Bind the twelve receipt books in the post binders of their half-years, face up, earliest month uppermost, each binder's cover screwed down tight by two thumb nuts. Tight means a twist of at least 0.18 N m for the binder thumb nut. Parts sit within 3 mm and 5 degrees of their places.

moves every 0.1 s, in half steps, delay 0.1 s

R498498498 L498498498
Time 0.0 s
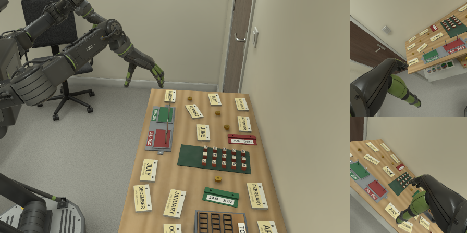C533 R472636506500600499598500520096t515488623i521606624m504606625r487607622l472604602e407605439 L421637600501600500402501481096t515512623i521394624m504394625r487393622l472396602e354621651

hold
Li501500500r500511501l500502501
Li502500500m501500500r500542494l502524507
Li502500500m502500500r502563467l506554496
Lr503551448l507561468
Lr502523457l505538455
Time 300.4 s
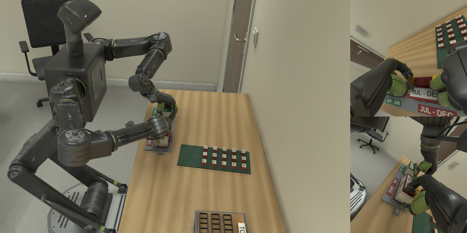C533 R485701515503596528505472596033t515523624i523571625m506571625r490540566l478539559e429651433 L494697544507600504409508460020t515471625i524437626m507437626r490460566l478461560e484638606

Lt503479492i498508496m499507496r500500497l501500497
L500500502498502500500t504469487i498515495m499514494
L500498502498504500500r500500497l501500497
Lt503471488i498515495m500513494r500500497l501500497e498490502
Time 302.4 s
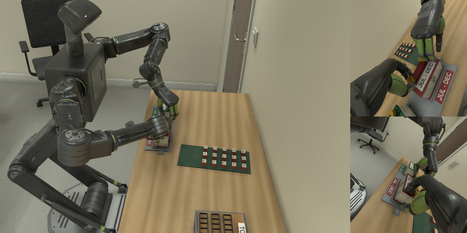C533 R485701516503596528505472596033t515523624i523571625m506571625r490540566l478539559e429652433 L495698545506600495421508560016t520468624i523436625m506438624r490457556l478458551e482637638

L500500502
Rm499501502
L500500502t495485495i499508498m500506498
Lt501500500i499500500m500501500
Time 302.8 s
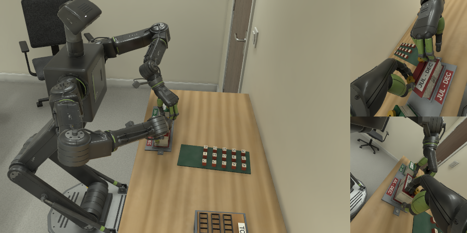C533 R485701515503596528505472596033t515523624i523571625m506571625r490540566l478539559e429652433 L494698545506600495421508561016t518468623i523437625m506437624r490457556l478458551e482637638

L500496502500490500500t501502500i500498500m500498500
L500494502500470500500t500504500i500496500m500496500
Rm500501503 L500494500500444500500t498507500i500494500m500493500r500501502l500501501e509486443
L500494498500422500500t497507500i500494500m500493500r500504504l500502505
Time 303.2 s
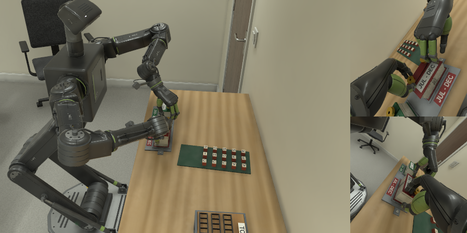C533 R485701515503596528505472596033t515523624i523571625m506571625r490540566l478539559e429652433 L494697545506600496413508548023t519471624i523433625m506434625r490457556l478458551e483637635

L500496498502410498500i500497500m501497501r500501505l500501504e509488397
L500496500502406498500t498502501r500501503l501502504
L500498500502414498500r500499504l501501504e497498406
Rm501501502 L498502500500432500500i501501500l501501504
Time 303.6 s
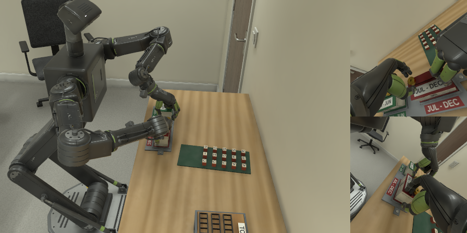C533 R485701515503596528505472596033t515523624i523571625m506571625r490540566l478539559e429651433 L494697544508600501401508486034t516478624i523429625m506429625r490459561l478461556e484635616

L500504502500454500500r500500503
L500502502t499500500r500500502
Rm500500502 Lm500499500l500500501
L500498502500500500500r500501501
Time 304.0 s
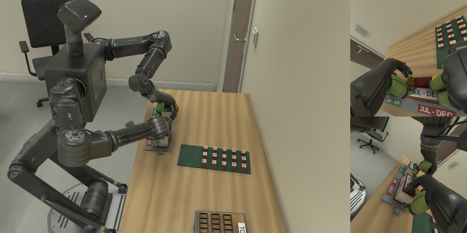C533 R485701515503596528505472596033t515523624i523571625m507571625r490540566l478539559e429652433 L494697544507600503409508459033t515477625i524429625m507430626r490459565l479461559e484636606

Lr500501501
L500500502t500488500i500511500m500512500r500501501
L500502502500502500500t501491498i499504499m500505498l500500499
L500504502t500495500i499504500m500504500l500499500
L500502502500502500500t500495498i499504499m500503499
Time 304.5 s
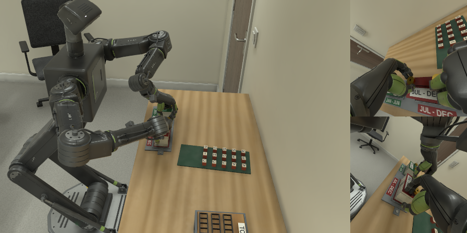C533 R485701515503596528505472596033t515523624i523571625m507571625r490540566l478539559e429652433 L494698544507600503409508460021t515471624i524435625m507435625r490460566l479461559e484636606

L500500502500504500500t501483495i499510497m499510497r500500498l500500498
Lt502480494i499511497m499510496r500500497l501500497
L500498502500502500500t502478493i499511497m499511496
L500500502500502500500t502477492i498511497m500511496r500500497l501499497
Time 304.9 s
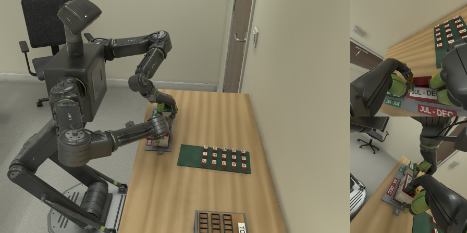C533 R485701515503596528505472596033t515523624i523571625m506571625r490540566l478539559e429652433 L494698544507600503408508461018t515470624i524437625m506437625r490460564l479461557e484636606

L500500502500510500500r500500497e498488506
L500500504500524500500i498511496l500500498e497480518
Rm499501502 L502500504500542500500t501474490i498513495m499512494r500500497l500500498
L502500504500558500500t501471488i498515495m499513494l500500498
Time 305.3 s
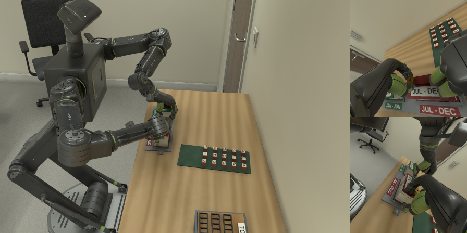C533 R485701515503596528505472596033t515523624i523571625m506571625r490540566l478539559e429651433 L494698544508600502404508473017t517469624i524437625m506438625r491460560l479460554e484634608

L502500504500566500500t500468486i498517494m499514493r500499497l500499498e501496568
L500500504500568500500t498469486m500513494l500499498
L502500502498570500500t494469486e496504578
L502500502498570502500t492470487i497518493m501511495r499499499l500499499
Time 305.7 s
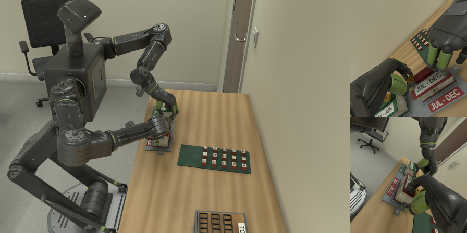C533 R485701516503596528505472596033t515523624i523571625m506571625r490540566l478539559e429652433 L494698545508600499402508520014t523468624i524437626m505441624r491459557l479459552e484633621

Rm500501503 L500500502500564502500
Rm501501503 L500500500500552500500t490470487r499499499e490504551
L498500498498534500500
L496500498498516500500i497520493m500508496r500498499
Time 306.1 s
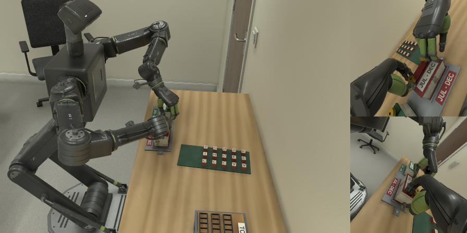C533 R485701516503596527505472596032t515523624i523571625m506570625r490540566l478539559e429652433 L495698545507600496419508558015t518468624i524435626m506441624r490458556l478458551e482635635

Rm500503503 L496500496
hold
Lt494471487i497521492
Rm500503503 Lt496485495i499511497m500504498
L496498496t501500500i501500500m500501500
L496496496500490500500t500502500i500498500m500498500
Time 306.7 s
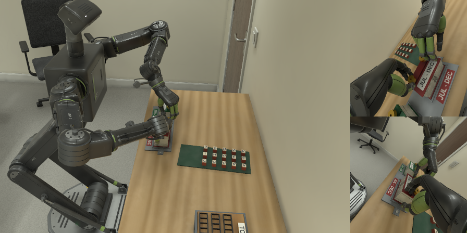C533 R485701516503596527505472596033t515523624i523571625m507570625r490540566l478539559e429652433 L495698545507600495421508560015t518468624i524435626m506441624r490457556l478458551e481635638

Rm500503503 L496494496500470500500t500504500i500496500m500495500
Rm500504503 L496492496500446500500t498508499i499493499m500490500r500501502l500501501
L498494496502422500500t498507500i500495499m500489500r500502505l500501503e510480409
L500496498502408500500i500499500m501492501r500501504l500501503
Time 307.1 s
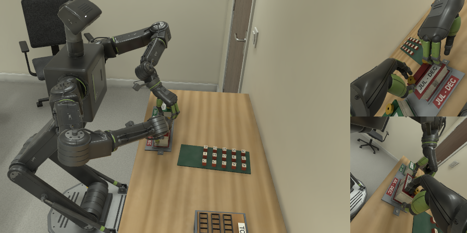C533 R485701515503596528505472596033t515523624i523571625m506571625r490540566l478539559e429652433 L494697545507600497407508537029t518475624i524429625m506434624r490457557l478459552e483634632

L500496498500402500500t498501501m500497501r500502506l501502506
L500498500500412498500m500500501r500501505e499506406
L500500502502428498500r500501505l500500503
Rm499501502 L498502502502454498500r500500502l500500502e500518454
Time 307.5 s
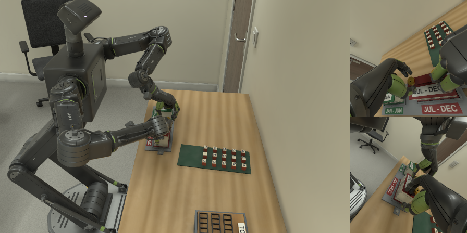C533 R485701515503596528505472596034t515523624i523571625m506572625r490540566l478539559e429651433 L495697544508600502404508473034t516477625i524429626m506429625r490460564l479461558e484633611

L498502502500480500500r500500501
L500500502500494500500r500500501
hold
hold
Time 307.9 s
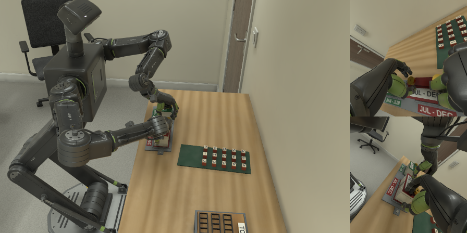C533 R485701515503596528505472596033t515523624i523571625m506571625r490540566l478539559e429652433 L494697544507600503409508459033t515477625i524429626m506429625r490460566l478461559e484635606

Rm500502503 L500500502t500489500i500512500m500512500
L500502502500502500500t500491498i499505499m500504499r500500499
Lt500496500i500505500m500504500r499500500
L502502502500502500500t500495499i499505499m500503499r500500499
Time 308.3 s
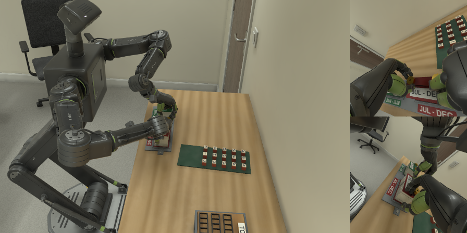C533 R485701515503596528505472596033t515523624i523571625m506571625r490540566l478539559e429652433 L494698544507600503409508460021t515471624i524435626m506435625r490460566l478461559e484635605

Rm501501503 L502500502500504500500t501483495i499512497m500510497r500500498l501500498
Lt503471488i498517494m499514494r500500497
L500500502500502500500t504467485i497518493m499514493r500500497l501499497
L500500502500504500500t503475491i498514495m500509496r500500497
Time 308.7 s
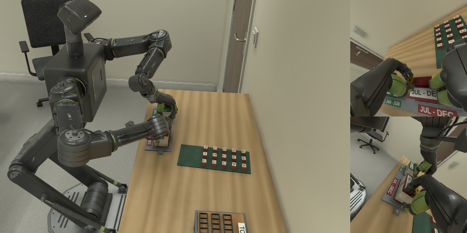C533 R485701515503596528505472596033t515523624i523571625m507571625r490540566l478539559e429652433 L494698544507600503408508461016t515469624i524438626m506439624r490460564l479461557e484635606

Rm500502502 L500500502500518500500t503475491m500509496r500500497l501500498
L500500504500532500500t503477491i498514495r500500497l500500498
L500500504500550500500t502476491l500500498
L500500504500562500500t501473490i497515495m500510496r500499497l500500498
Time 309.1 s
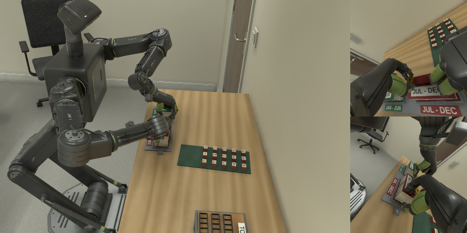C533 R485701515503596528505472596033t515523624i523571625m507571625r490540566l478539559e429652433 L494698544508600502403508477016t517469624i525437626m505440624r490460560l479460554e484635609

L502500504498568502500t500471488i497517494m500511495l500499498
L502500502498570502500t498470487i496518493r500499498l500499498e496500576
L502500500498570500500t495470487i496519493r500499498
L500500498500568500500t492471487m501508496l500499499
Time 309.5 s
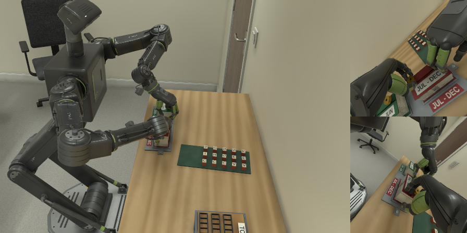C533 R485701516503596527505472596033t515523624i523571625m506570625r490540566l478539559e429652433 L495698545507600498404508526013t525467623i523436626m504443623r490459558l478459552e484635624

L500498498498558500500t489472487i498521492r500499499l500499499
L498498498498544500500t486472488m501506497r500499499
L498498496498526500500e495500522
Rm499503503 Lt483474488i496520492m501504497r499499499
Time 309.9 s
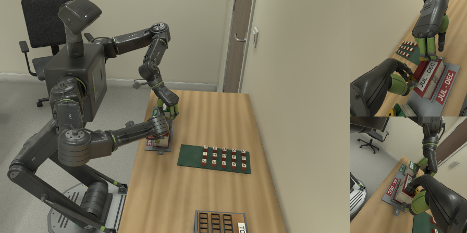C533 R485701516503596527505472596033t515523624i523571625m507570625r490540566l478539559e429652433 L495698545507600496420508559011t528466623i525436626m504445623r490458556l478458551e482637637

L496498496t481476489i496517494m502503498
Lt480478491i497516495m502501499
L498498496500502502500t488484494i498514496m501501499
R498514500m500504503 Lt494495499i500505499m500501500
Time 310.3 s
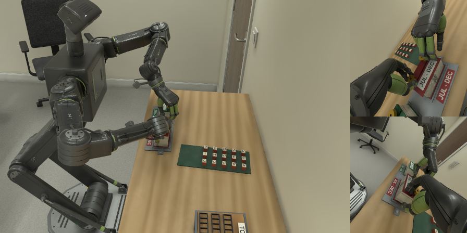C533 R485701516503596527505472596033t515523624i523571625m506570625r490540566l478539559e429651433 L495698546507600495421508560012t527466623i524435626m505444623r490457556l478458551e482636638

L498496494t500501500i500500499m500499500
R498512500 Lt500503500i500497500m500497500
R498506500 L496492496498508500500t499505500i500495500m500494500
R498484500 L496482496500536502500t492510501i499493500m500486502r500502504l501502504
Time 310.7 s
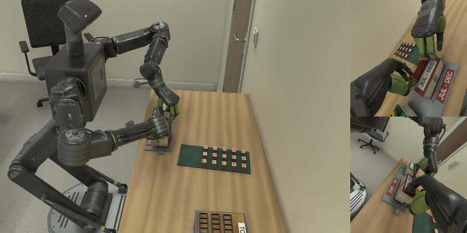C533 R485701515502596527505473596033t515523624i523571625m506570625r490540566l478539559e429651433 L495698545507600496421508561015t529468623i525433626m504444622r490457556l478458551e482636638

R498462502m500504503 L496472498500564502500t490510501i499496499m501483502r500501503l500501503
R502452504496498500500m500499500 L493474516494570498500t490506501i499499499m502488502r500502507l501502506e475490559
R504460506494498500500m500497498 L487480531490566496500t493501501m502497501r500501504l500501503e471494567
R506468506492498500500 L484486537488562497500t496499500i500501500l500500503
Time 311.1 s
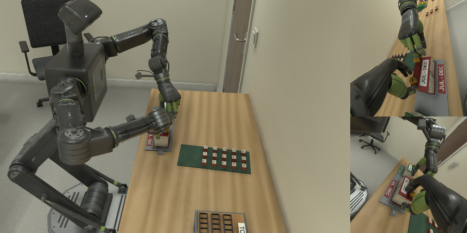C533 R486695515502597525505475597034t515523624i523571625m506573628r490540566l478539559e429650433 L494693546504600491454510588036t518478624i524428625m506427625r490459561l478460556e479635646

R511478511490478498500 L481492531484560495500t498499500m500503500r500500502l500500502e483554557
R519490517486452499500m500500499 L477496525480560497500e489596553
R523498525484432499500 L477506521482554499500r500500502e492614538
R524500537484416495500e616478582 L485528515488532499500r500500502l501500501e493592518
